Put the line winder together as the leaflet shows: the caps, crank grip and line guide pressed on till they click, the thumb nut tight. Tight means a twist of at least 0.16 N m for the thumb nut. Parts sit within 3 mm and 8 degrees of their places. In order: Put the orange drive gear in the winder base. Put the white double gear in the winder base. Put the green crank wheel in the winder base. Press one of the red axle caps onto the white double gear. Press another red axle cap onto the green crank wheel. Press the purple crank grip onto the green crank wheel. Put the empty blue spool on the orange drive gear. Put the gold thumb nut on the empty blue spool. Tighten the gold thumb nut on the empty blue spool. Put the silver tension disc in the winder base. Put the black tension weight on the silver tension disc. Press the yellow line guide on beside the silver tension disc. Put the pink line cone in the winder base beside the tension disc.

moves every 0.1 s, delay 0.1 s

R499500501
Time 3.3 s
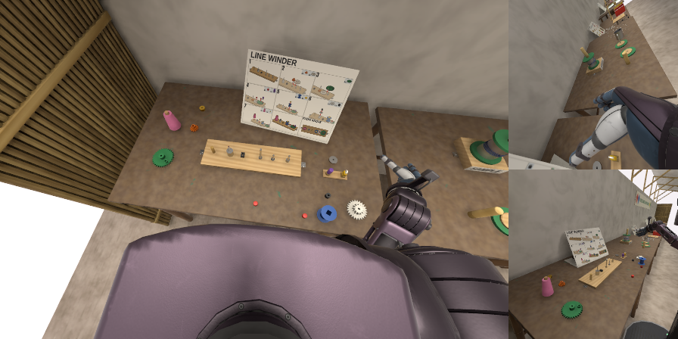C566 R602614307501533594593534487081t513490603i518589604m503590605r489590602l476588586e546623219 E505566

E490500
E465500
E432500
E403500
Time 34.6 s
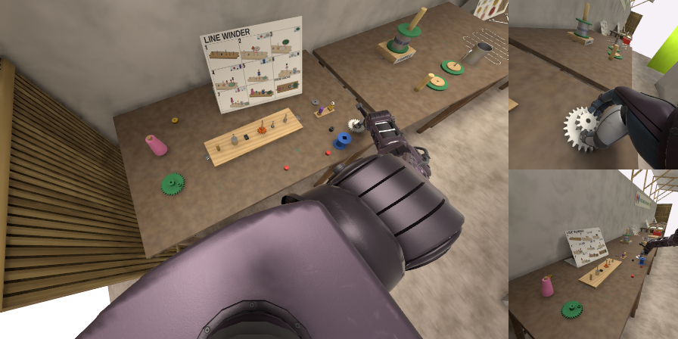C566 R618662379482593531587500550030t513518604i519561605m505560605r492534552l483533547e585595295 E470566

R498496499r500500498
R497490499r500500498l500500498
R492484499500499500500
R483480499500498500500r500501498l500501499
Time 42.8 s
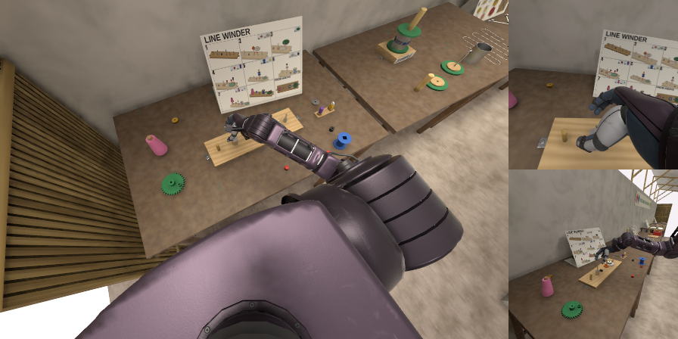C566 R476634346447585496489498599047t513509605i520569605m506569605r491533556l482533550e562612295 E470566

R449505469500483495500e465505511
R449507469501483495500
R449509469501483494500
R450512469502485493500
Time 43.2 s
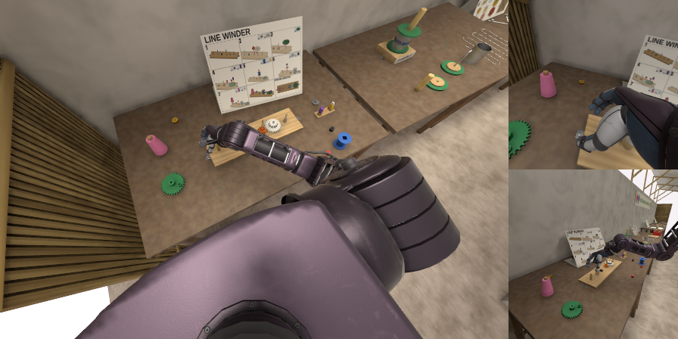C566 R457636334455588485467499594047t513509605i520569605m506569605r491533556l482533550e548614299 E470566

R453515471502487494500
R458516473503489494500
R462515475503490495500
R467514479503492495500
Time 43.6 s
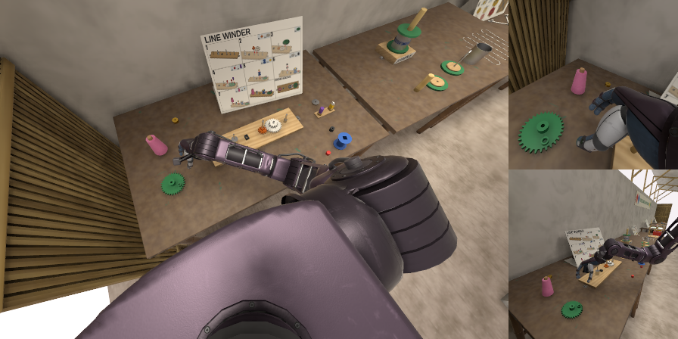C566 R438642322467592480449500586047t513509605i520569605m506569605r491533556l482533550e529616298 E470566

R473513482502494497500
R480512487502496498500
R487512491501497499500e490499498
R494510495
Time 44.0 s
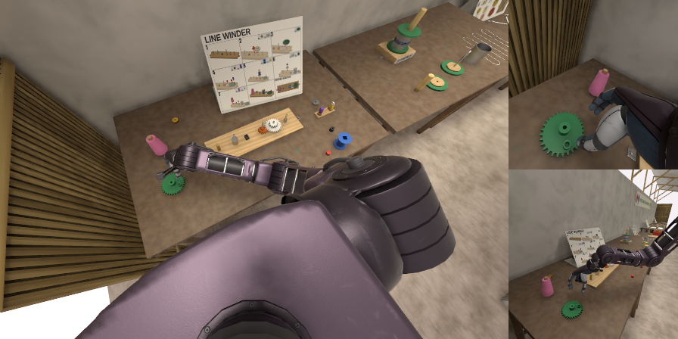C566 R429648316472594480442500582047t513509605i520569605m506569605r491533556l482533550e521616296 E470566

R498506498
hold
hold
hold
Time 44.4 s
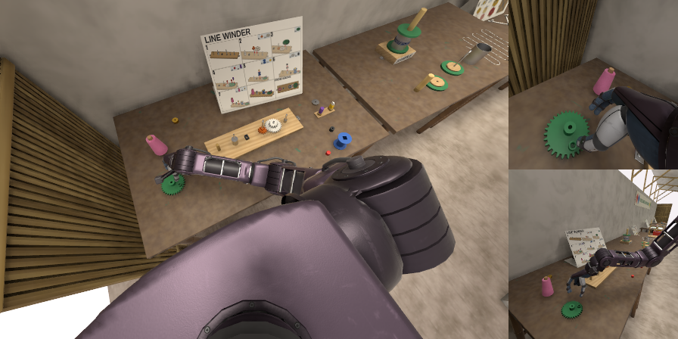C566 R428650315473594480442500581047t513509605i520569605m506569605r491533556l482533550e521616296 E470566

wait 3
R501501499
hold
R500500500
hold
hold
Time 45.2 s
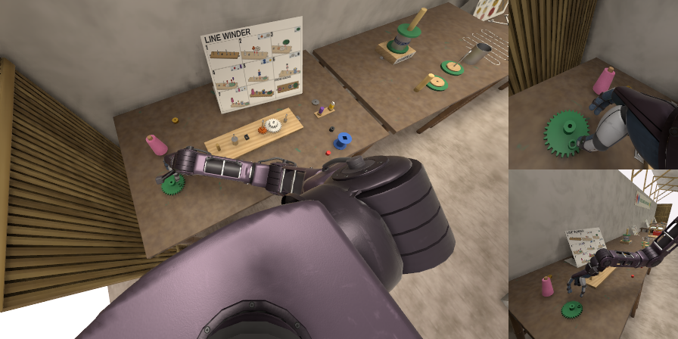C566 R428650315473594480442500581047t513509605i520569605m506569605r491533556l482533550e521616296 E470566

R494503494500504500500t500502500i500499500m500499500
R489507490500508500500t500509499i500495500m500495499r500500499
R487511487500511500500t500502500i500499500m500498500r500501500
R488512489501512500500t500510499i500494500m500494499r500501499l500500499
